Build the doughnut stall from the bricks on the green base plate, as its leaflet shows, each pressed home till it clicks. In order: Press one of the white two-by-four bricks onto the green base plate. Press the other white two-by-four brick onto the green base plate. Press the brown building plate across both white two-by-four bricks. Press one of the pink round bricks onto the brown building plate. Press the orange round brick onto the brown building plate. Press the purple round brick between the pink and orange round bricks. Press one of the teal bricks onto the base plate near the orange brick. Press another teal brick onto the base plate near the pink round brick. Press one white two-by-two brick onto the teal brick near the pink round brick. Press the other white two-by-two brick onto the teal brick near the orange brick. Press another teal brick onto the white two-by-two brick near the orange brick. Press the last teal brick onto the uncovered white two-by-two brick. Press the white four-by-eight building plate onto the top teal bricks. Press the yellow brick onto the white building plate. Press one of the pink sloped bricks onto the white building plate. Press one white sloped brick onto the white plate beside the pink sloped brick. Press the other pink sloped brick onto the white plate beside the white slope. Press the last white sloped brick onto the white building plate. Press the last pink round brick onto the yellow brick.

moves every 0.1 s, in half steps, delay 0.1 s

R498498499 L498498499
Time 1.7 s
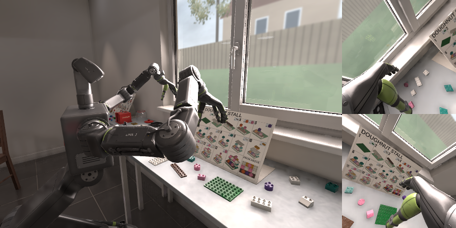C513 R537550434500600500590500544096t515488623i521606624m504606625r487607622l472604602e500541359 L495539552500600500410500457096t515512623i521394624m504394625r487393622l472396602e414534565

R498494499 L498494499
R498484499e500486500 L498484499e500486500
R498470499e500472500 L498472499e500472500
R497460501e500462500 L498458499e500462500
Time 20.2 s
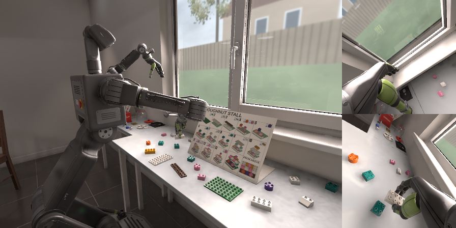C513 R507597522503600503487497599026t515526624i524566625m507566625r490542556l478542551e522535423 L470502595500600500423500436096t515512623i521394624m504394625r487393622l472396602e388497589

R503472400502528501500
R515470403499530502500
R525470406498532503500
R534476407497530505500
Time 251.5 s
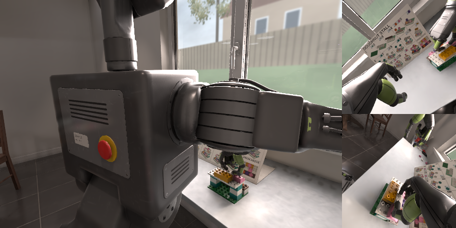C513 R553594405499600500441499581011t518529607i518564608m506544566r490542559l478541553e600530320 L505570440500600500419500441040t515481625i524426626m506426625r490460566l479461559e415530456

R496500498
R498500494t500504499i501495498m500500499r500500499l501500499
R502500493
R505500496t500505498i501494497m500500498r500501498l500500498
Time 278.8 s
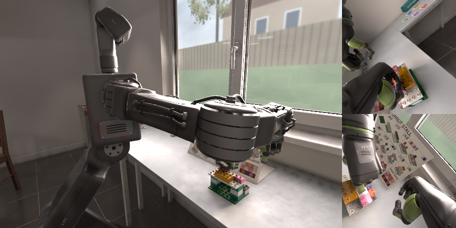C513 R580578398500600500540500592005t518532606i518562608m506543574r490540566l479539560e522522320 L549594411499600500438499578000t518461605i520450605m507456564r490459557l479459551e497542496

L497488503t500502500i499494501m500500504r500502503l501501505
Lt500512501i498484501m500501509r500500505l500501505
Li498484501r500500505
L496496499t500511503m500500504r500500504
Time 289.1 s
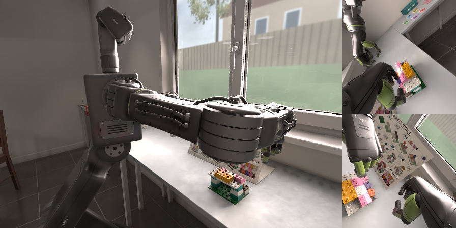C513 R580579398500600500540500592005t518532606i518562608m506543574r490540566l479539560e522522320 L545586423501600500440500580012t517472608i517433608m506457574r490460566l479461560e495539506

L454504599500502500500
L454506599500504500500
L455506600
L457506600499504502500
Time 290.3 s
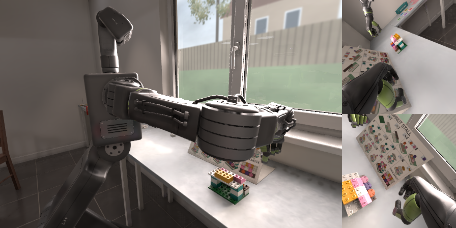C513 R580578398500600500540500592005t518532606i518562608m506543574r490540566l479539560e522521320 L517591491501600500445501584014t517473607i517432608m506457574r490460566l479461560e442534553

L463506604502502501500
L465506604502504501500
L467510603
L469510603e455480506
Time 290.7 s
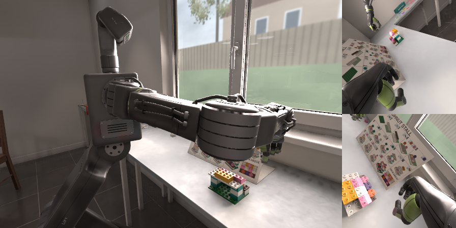C513 R580578398500600500540500592005t518532606i518562608m506543574r490540566l479539560e522521320 L509592513501600500446500584014t517473607i517432608m506457574r490460566l479461560e428531555

L469510603
L473510605
L475514603500502500500
L475516603
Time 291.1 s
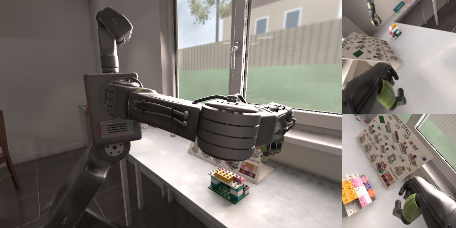C513 R580578399500600500540500592005t518532606i518562608m506543574r490540566l479539560e522521320 L503595536501600500447501585014t517473607i517432608m506457574r490460566l479461560e421528556

L477518604
L478522602
L480526600
L481530597
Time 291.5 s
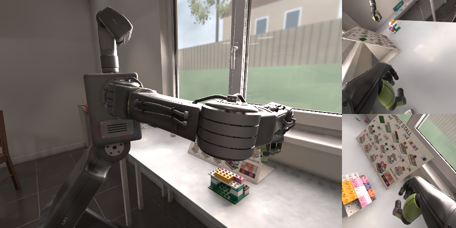C513 R580578399500600500540500592005t518532606i518562608m506543574r490540566l479539560e522521320 L499600559501600499447501585014t517473607i517432608m506457574r490460566l479461560e423531556

L487530577e542516499
L489532553
L496522530
L497512510
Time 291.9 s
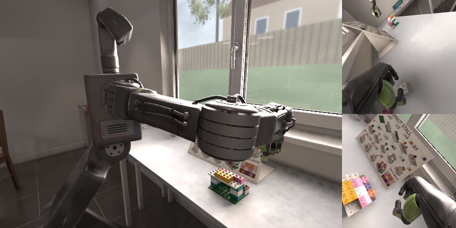C513 R580578399500600500540500592005t518532606i518562608m506543574r490540566l479539560e522522320 L497607572501600499447501585014t517473607i517432608m506457574r490460566l479461560e429534555

L498504499
hold
hold
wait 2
R498498499
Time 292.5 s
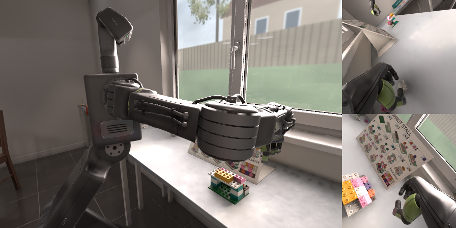C513 R580578399500600500540500592005t518532606i518562608m506543574r490540566l479539560e522522320 L497608572501600500447500585014t517473607i517432608m506457574r490460566l479461560e430535555

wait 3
L499508498499500502500
L499518496
L499520496
L501514498
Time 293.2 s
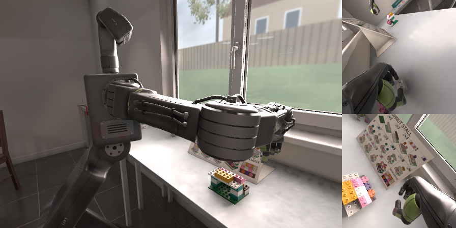C513 R580578399500600500540500592005t518532606i518562608m506543574r490540566l479539560e522522320 L497611571500600500447500585014t517473607i517432608m506457574r490460566l479461560e431536554

L498510499
L498506499
hold
hold
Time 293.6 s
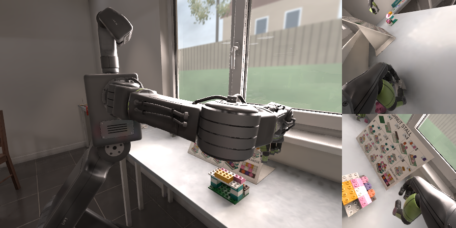C513 R580578399500600500540500592005t518532606i518562608m506543574r490540566l479539560e522522320 L497613572500600500447500585014t517473607i517432608m506457574r490460566l479461560e432537554

Lt501495500i501505500
hold
L499500498t500496500i500500499
Lt500499499i500502498l500500499
Lt500496498i501504498m500500498r500500498l500500498
Lt500497498m500500497r500500497l500500497
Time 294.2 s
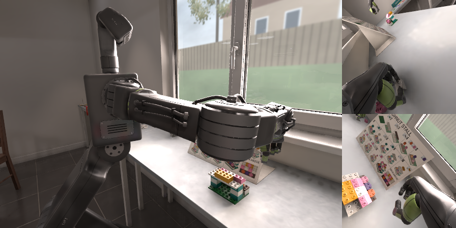C513 R580578399500600500540500592005t518532606i518562608m506543574r490540566l479539560e522522320 L497613571500600500447500585012t517472607i517433608m506457574r490460566l479461559e432537554

Lm500500497
Li500504499m500500497r500500497l501500497
L498498499m500500497l501499498
Lr499499498
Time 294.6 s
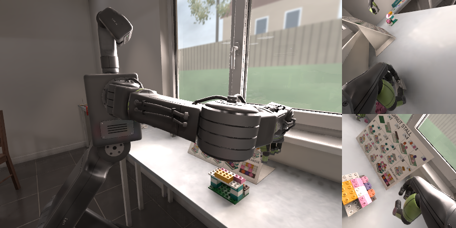C513 R580578399500600500540500592005t518532606i518562608m506543574r490540566l479539560e522522320 L497613571500600500447500585012t517472606i518434608m506457571r491460563l479461557e432537554

hold
L498498499i501504499m500499499r500499498l500499499
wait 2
L498496499
L498492499
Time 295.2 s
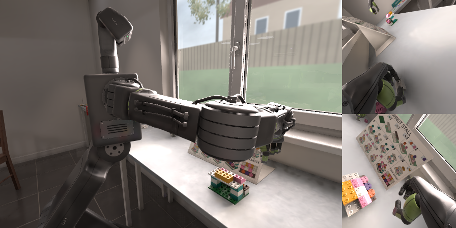C513 R580578399500600500540500592005t518532606i518562608m506543574r490540566l479539560e522522320 L497613571500600500447500585011t517471606i518435607m506456568r490459560l479459554e432537554

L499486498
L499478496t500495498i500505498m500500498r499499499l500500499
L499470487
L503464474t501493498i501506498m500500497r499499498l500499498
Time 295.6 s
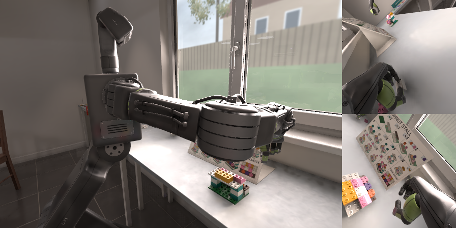C513 R580578399500600500540500592005t518532606i518562608m506543574r490540566l479539560e522522320 L497609570500600500447500585010t517471606i518435608m506456566r490458559l479459554e429535554

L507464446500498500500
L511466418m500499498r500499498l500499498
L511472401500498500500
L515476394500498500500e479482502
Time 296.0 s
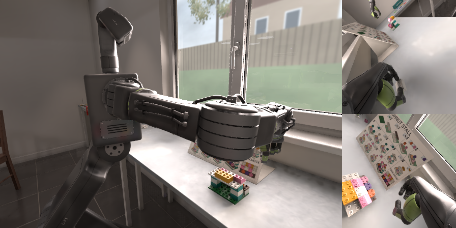C513 R580578399500600500540500592005t518532606i518562608m506543574r490540566l479539560e522522320 L499602558500600500446500584011t517471607i518435608m506455564r490457557l478458552e424532555

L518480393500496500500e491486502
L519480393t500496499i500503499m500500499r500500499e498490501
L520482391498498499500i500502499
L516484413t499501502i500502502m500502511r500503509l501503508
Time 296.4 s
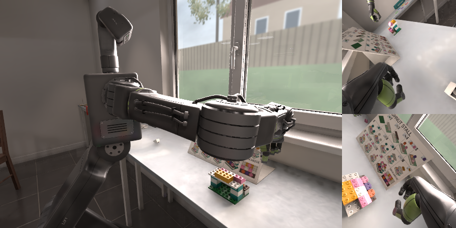C513 R580579399500600500540500592005t518532606i518562608m506543574r490540566l479539560e522521320 L503599535499600501444499583000t518463604i519442605m506455563r490457556l478458551e421529556

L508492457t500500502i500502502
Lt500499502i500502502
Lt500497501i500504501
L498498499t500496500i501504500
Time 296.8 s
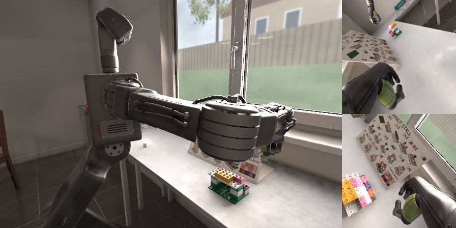C513 R580578399500600500540500592005t518532606i518562608m506543574r490540566l479539560e522522320 L505597526499600500444500583000t518463606i519444608m506457574r490460565l479461559e423529556

Lt500496500i501504500
Lt500499502i500500503
Lt500511512i497486514
Lt496530518i495465518
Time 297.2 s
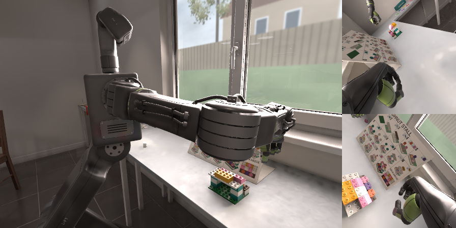C513 R580578399500600500540500592005t518532606i518562608m506543574r490540566l479539560e522522320 L505597526499600500444500583000t518460608i519446610m506457574r490460566l479461559e423529556

Lt497543515i497457512
Lt498537506i498463502
Lt500523499i500480497
Lt500512497i500491498
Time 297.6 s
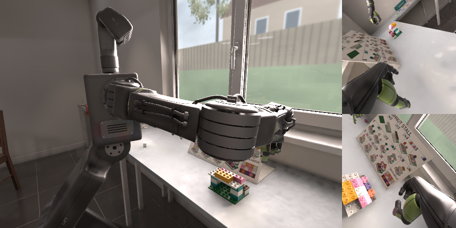C513 R580578399500600500540500592005t518532606i518562608m506543574r490540566l479539560e522522320 L505597526499600500444500583063t515505625i515397625m506457574r490460566l479461559e423529556

Lt500507498
Lt500504499
hold
hold
L494482500499502502500t500492501i500504501
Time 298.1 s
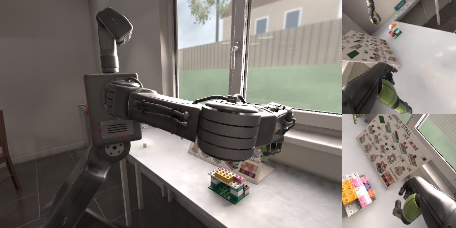C513 R580578399500600500540500592005t518532606i518562608m506543574r490540566l479539560e522522320 L505597526499600500444500583072t515512623i515394624m506457574r490460566l479461559e423529556

L484466500499504504500t500483502i500511502
L463466500493508510500t500484501i500511501
L441478502488514520500t500487500i500514500
L429492503487518523500t500489500i500511500
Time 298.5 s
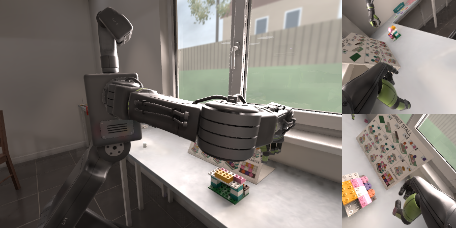C513 R580578399500600500540500592005t518532606i518562608m506543574r490540566l479539560e522522320 L501592526496600498447500585053t515498625i515404626m506457574r490460566l479461559e420527556

L425504502487520525500t500493500i500512500
L423508499487520525500t500493500i500506500
L423510499488520528500i500505500
L425510500490520528500t500497500i500504500
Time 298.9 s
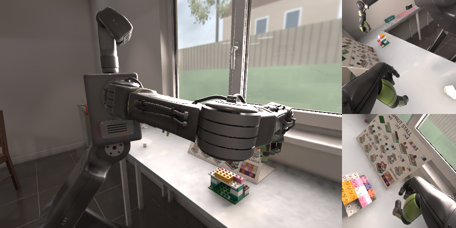C513 R580578399500600500540500592005t518532606i518562608m506543574r490540566l479539560e522522320 L484592526477597490460500592036t515488624i515418625m506457574r490460566l479461559e417527556

L425510500491520526500t500498500i500505500m500500499
L425510500492520527500i500502500m500499500
L423510499494518528500t500497500i500504500m500500499
L424514497494518528500t500499500i500499500m500500501
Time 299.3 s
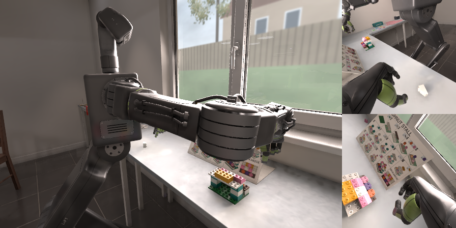C513 R580578399500600500540500592005t518532606i518562608m506543574r490540566l479539560e522522320 L465595526454588489476500597031t515485624i515422625m506456574r490460566l479461559e415528556

L428520498494520528500t500501500i500499500
L444530499496516522500t500501500e513510499
L463534498498510514500
L482526499
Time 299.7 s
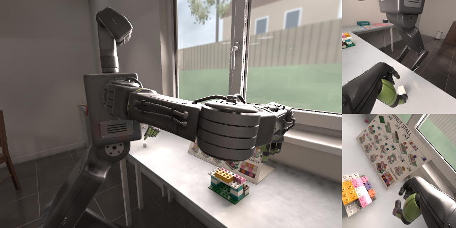C513 R580578399500600500540500592005t518532606i518562608m506543574r490540566l479539560e522521320 L452599526439579492487500599030t515485624i515422625m506457575r490460566l479461559e416529555

L492514498501502502500
L498504499
hold
hold
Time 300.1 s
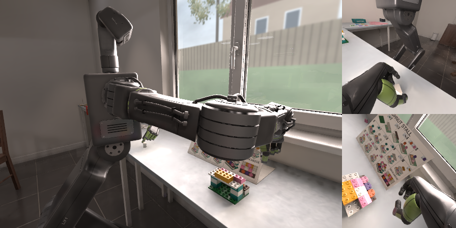C513 R580578399500600500540500592005t518532606i518562608m506543574r490540566l479539560e522521320 L449603526436577494489499599030t515485624i515422625m506457575r490460566l479461559e417531555

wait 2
L502510499498494499500
L504524501498488499500
L502532501500490500500
L498534499500496500500t500495500i500505500
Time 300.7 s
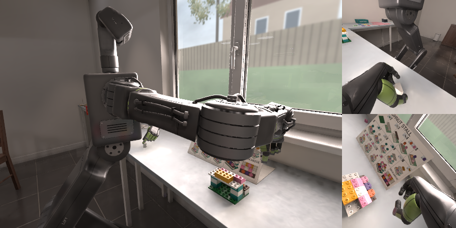C513 R580578399500600500540500592005t518532606i518562608m506543574r490540566l479539560e522521320 L450607526437577490484500599030t515485624i515422625m506457575r490460566l479461559e418533555

L498524499
L498512499t500495500i500505500
Lt500496500i500505500
Lt500496500i500505500
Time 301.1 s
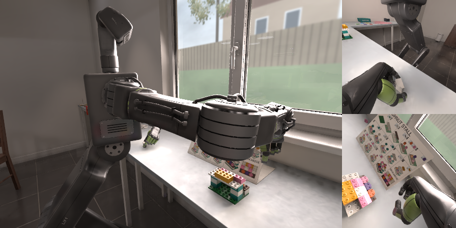C513 R580578399500600500540500592005t518532606i518562608m506543574r490540566l479539560e522521320 L450611526437577489483500599024t515480624i515426625m506457575r490460566l479461559e419534555

Lt500496500i500505500
Lt500496500i500505500
Lt500496500i500505500
Lt500499500i500501500
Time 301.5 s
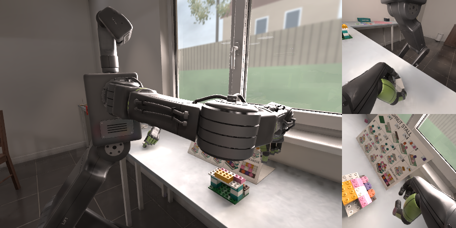C513 R580578399500600500540500592005t518532606i518562608m506543574r490540566l479539560e522521320 L450611526437577489483500599017t515476625i515432626m506457575r490460566l479461559e419534555

Lt500492498i501508498m500500498r500499499l500500499
Lt501485496i502515496m500500497r500500497l500500498
L499496498t502480494i503520494m500500497l501500497
L499480498m500500497r500500497
L504462493501502498500t502480494i503520493m500500497r500500497l501499497
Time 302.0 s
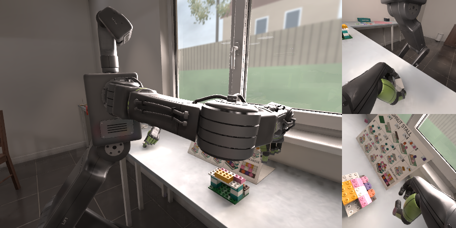C513 R580578399500600500540500592005t518532606i518562608m506543574r490540566l479539560e522521320 L450611526437577489483500599014t515474624i516433625m506457572r490460563l479461557e419534555

L516460471501506488500m500500497
L532466445503512476500m500500497r500500497l500500498
L540476430504514470500m500500497r500499497l500500498
L544486425502516469500
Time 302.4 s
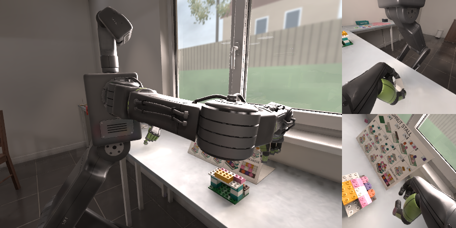C513 R580578399500600500540500592005t518532606i518562608m506543574r490540566l479539560e522521320 L456604518446584494490500599014t515474624i516433625m506456568r490460560l479461554e418531555

L546492424501516467500m500500497r500499498l500499498e527504501
L544496425499516466500
L544498425499516466500m500500497r500499498
L542498424498516468500
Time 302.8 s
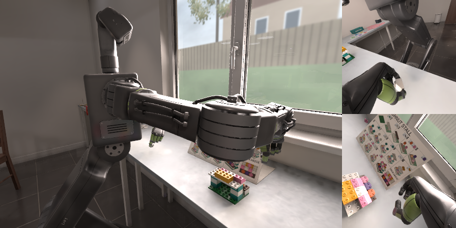C513 R580579399500600500540500592005t518532606i518562608m506543574r490540566l479539560e522522320 L465603504464593500501500600014t515474624i516433625m506456565r490459558l479460552e422532555

L542498424497516468500m500499498r500499499l500499499
L543500427495516467500
L543500427495516467500
L543498427495516467500m500499500r499499499
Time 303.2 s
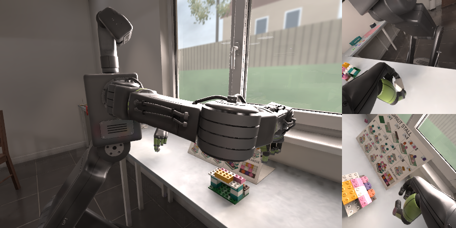C513 R580578399500600500540500592005t518532606i518562608m506543574r490540566l479539560e522522320 L476603488488599501513500599015t515474624i516433625m506456563r490458556l478459551e431538554

L543498427493516467500e548522484
L543500427491516466500
L545500429491516466500
L543500429490516468500
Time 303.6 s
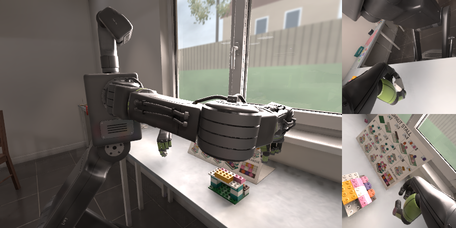C513 R580578398500600500540500592005t518532606i518562608m506543574r490540566l479539560e522521320 L487603472512599497525500597015t515474624i516433625m506455563r490457556l478459551e441543550

L543502429488516470500
L543502429488516470500
L544500431488516470500
L544502431486516469500t503480494
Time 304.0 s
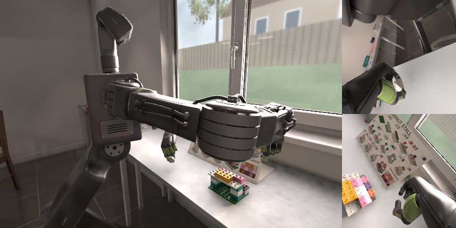C513 R580578398500600500540500592005t518532606i518562608m506543574r490540566l479539560e522522320 L498604455533593486537500593015t515474624i516433625m506455563r490457556l478459551e451551544

L544504431486516469500e537528465
L544504431485516471500
L544506431483518470500
L544510433483516472500
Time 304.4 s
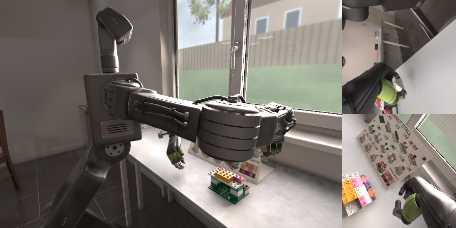C513 R580579398500600500540500592005t518532606i518562608m506543574r490540566l479539560e522522320 L509604440550582472549500587015t516474624i516433625m506455563r490457556l478459551e459557536

L540516440484514475500
L530520450485512479500
L519522468489508487500
L509524484496504493500
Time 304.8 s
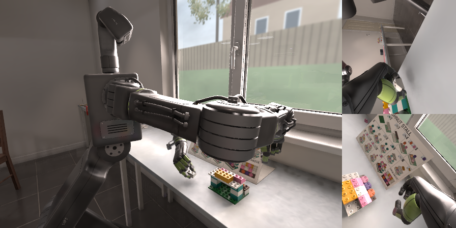C513 R580579398500600500540500592005t518532606i518562608m506543574r490540566l479539560e522522320 L519608425560566456559500581015t516474624i516433625m506455563r490457556l478459551e464565525

L502522494
L498520499
L498514501498500499500
L498508501
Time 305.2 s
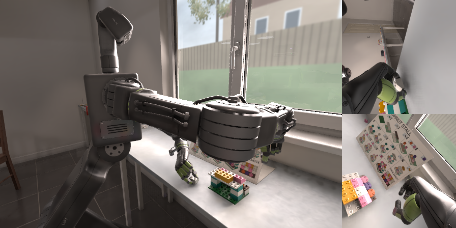C513 R580578398500600500540500592005t518532606i518562608m506543574r490540566l479539560e522522320 L520613423561565455560500580015t516474624i516433625m506455563r490457556l478459551e463568523

hold
L498502501
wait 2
Lt502490498i501510498
L498500501t501500500i500500501
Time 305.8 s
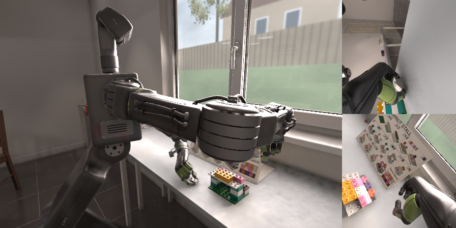C513 R580578398500600500540500592005t518532606i518562608m506543574r490540566l479539560e522522320 L520614423562564454560500580015t515474624i516433625m506455563r490457556l478459551e463568523

L498498501t500502500i500498500
R498494501t499494500i499506500 L498494501t500504500i500496500
R491482504500496500500 L498476499t500508500i500491499m500501503r500501502l500501502
R481470507500490500500 L498460501500496500500t500501500i500498500m500501505r500502503l501502502
